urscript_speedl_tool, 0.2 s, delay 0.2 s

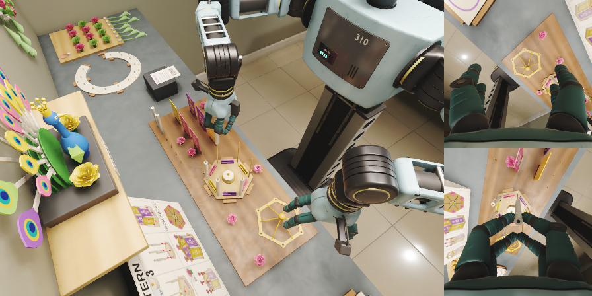R -3 546 441, 0 100 1, 59 -1 81, 6, tips 18 -11 130, 19 12 130, -19 5 128, -19 -7 128. L 211 539 167, 0 100 0, -98 -1 18, 112, tips 19 66 131, 19 -66 131, -19 -66 131, -19 66 131. Base. Camera 789, 0 83 56, 100 0 0

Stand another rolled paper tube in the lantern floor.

speedl(in_tool([0.003, -0.002, 0.174, 0.00, 0.00, 0.00]), a=5) # right
rq_move(255) # right
set_thumb([0.000, 0.000, 0.000]) # right
set_index([0.000, 0.000, 0.000]) # right
set_middle([0.000, 0.000, 0.000]) # right
set_ring([0.000, 0.000, 0.000]) # right
speedl(in_tool([0.000, 0.000, 0.000, 0.00, 0.00, 0.00]), a=5) # left
rq_move(0) # left
set_thumb([0.000, 0.000, 0.000]) # left
set_index([0.000, 0.000, 0.000]) # left
set_middle([0.000, 0.000, 0.000]) # left
set_ring([0.000, 0.000, 0.000]) # left
set_base([0.000, 0.000, 0.00])
